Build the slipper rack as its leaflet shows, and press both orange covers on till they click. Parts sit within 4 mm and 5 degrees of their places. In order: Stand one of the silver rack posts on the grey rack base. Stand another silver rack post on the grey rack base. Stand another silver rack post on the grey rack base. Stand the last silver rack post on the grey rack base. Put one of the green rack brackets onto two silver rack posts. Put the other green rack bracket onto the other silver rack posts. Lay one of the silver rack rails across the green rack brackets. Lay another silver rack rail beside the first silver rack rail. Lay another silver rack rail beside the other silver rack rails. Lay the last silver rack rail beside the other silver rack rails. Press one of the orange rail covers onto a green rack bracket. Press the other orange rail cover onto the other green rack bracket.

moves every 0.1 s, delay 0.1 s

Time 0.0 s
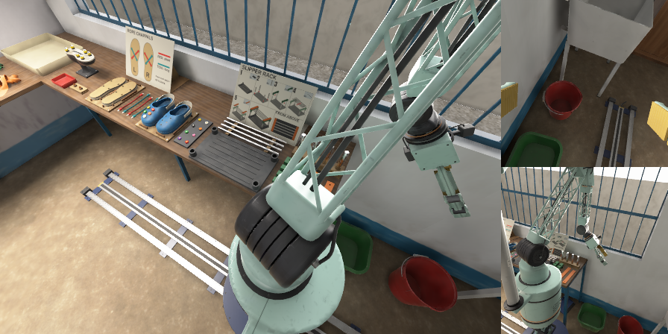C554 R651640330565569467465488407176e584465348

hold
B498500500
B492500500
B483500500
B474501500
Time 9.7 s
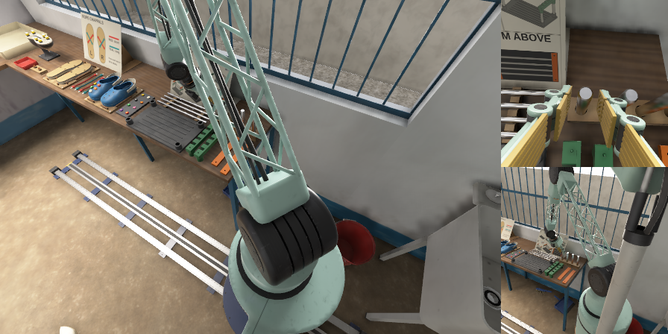C554 R460673477533584543580500440040e454494398

R504515506
R502507503
hold
hold
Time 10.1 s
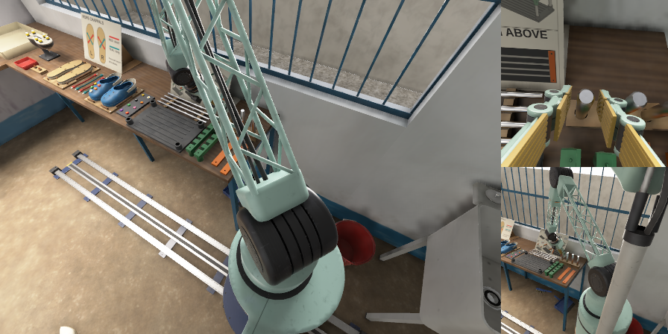C554 R461677478532584544580500440040e454497400

hold
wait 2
R500500500500500500460
hold
hold
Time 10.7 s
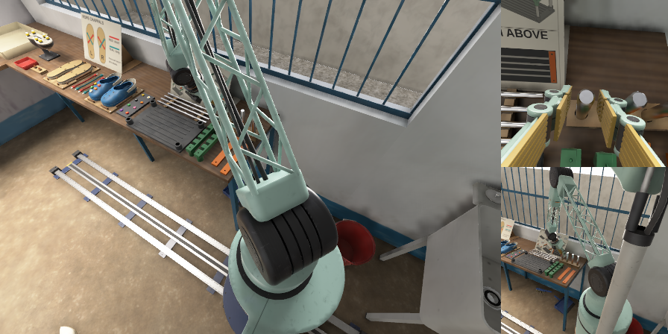C554 R461677478532584544580500440036e454497400

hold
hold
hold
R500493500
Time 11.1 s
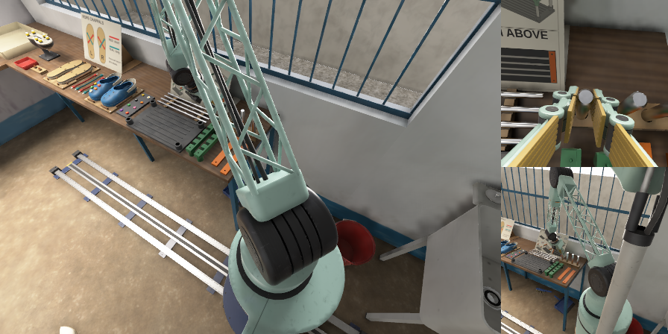C554 R461677478532584544580500440020e454497400

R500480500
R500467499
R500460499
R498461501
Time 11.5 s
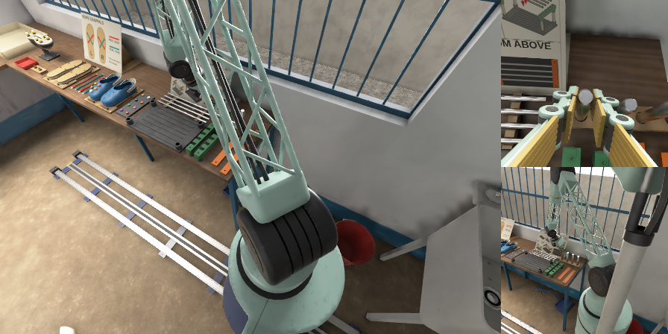C554 R461665478532584544581501441020e458488394

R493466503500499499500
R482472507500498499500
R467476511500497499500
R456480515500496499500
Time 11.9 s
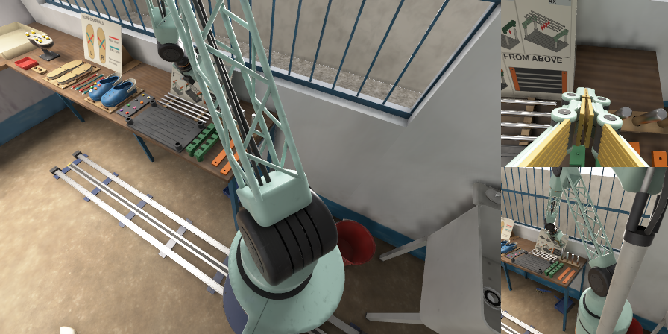C554 R453652481531584545582500443000e457481387

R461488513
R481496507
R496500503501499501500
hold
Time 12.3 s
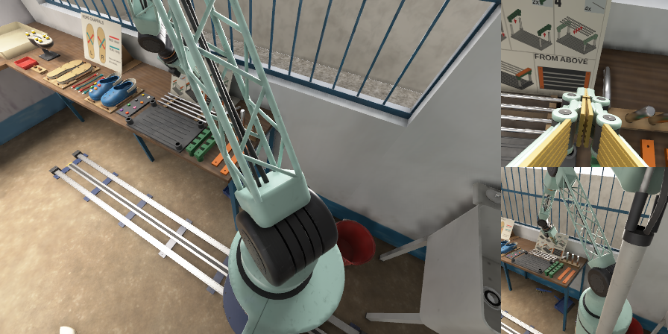C554 R443649484531584545583499445000e453483386

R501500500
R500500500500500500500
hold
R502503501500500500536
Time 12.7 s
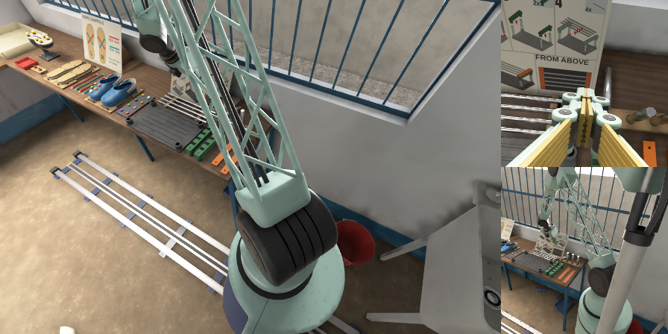C554 R443649484530584546584500445000e453483386

R508511501
R515521502501501499500
R521531503502502499500
R525536503503502498500
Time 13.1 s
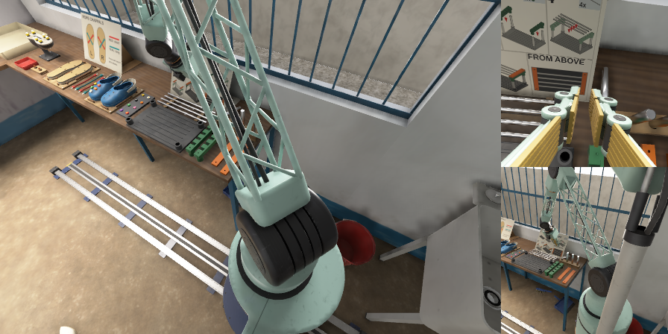C554 R447655485531583546583500444023e454485389

R527537504504502498500
R527538504504502498500
R527538503503502498500
R525535503503502498500
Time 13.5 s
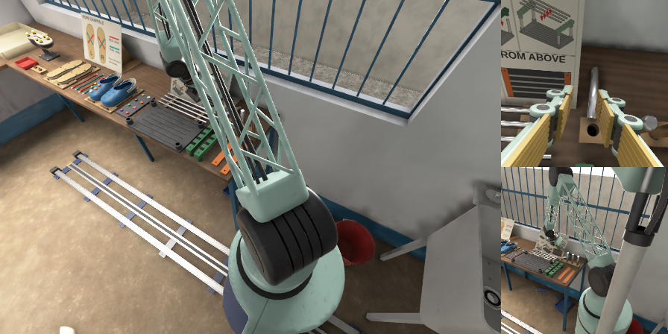C554 R459671487535580548581500442036e453495399

R519526502
R511516501
R505506500
hold
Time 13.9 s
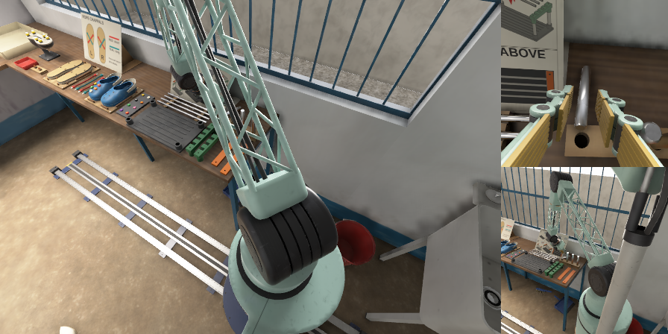C554 R466681487536579550580500441036e454504406

hold
R501514503
R503528506
R504535507
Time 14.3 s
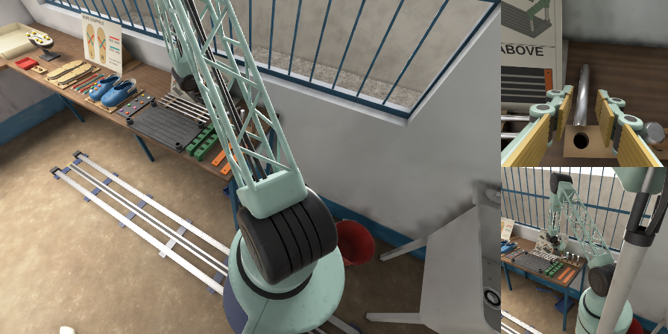C554 R467687488537579549580500440036e453509409

R504530505
R502522504
R502517504
R501508501
